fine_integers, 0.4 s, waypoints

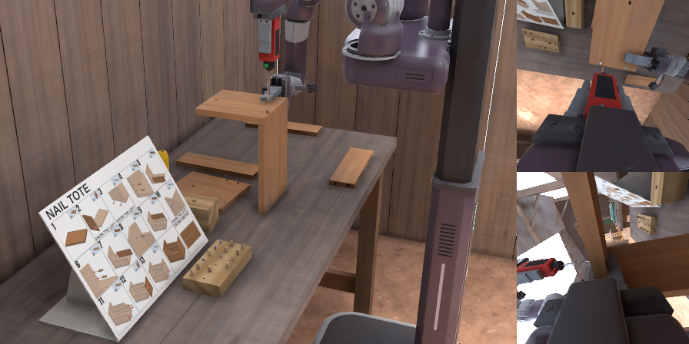R 362 56 1028, 1 100 1, 0 1 -100, 20. L 327 135 1211, 1 -1 -100, -1 -100 1, 46. Base. Camera -262 1746 1663, 32 -85 -42, -93 -36 0
36193,5592,102804,-15654,113,-112,2027,32668,13516,121092,31325,-190,148,4612,0,0,0

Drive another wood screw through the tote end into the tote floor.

36139,5621,102784,-15539,87,-140,0,32627,14236,120415,31399,-155,-69,3610,11,29,2
